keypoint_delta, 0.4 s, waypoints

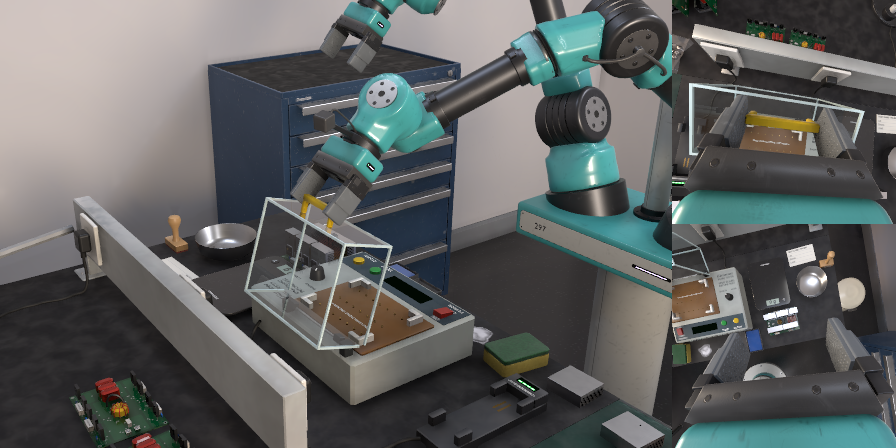R 12 321 1591, -56 79 -26, -52 -9 85, 94. L -28 453 1129, -59 70 -41, -57 0 82, 80. Camera 761, 0 40 92, 100 0 0

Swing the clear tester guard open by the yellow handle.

R500500500 L443508460501500498496501505
